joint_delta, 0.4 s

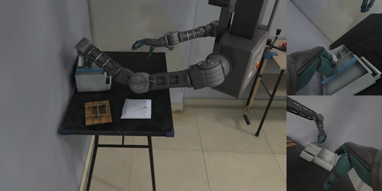R joints 67 42 -79 112 13 -30 65, 585 17 927, 46 44 -77, 61 48 63, 96, tips 15 -12 123, 21 106 124, 4 106 125, -13 107 122. L joints 66 26 -23 49 64 -80 -51, 737 316 927, 11 -2 -99, -63 77 -9, 0, tips 15 -40 124, 20 -51 125, 5 -51 125, -13 -47 122. Torso joints 234. Base. Camera -271 1228 1737, 45 -65 -61, -82 -58 2

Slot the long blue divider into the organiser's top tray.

R500500500501500500500500 L498499500497500503497500t501495498i500504499m500502499r500500500 B500500500
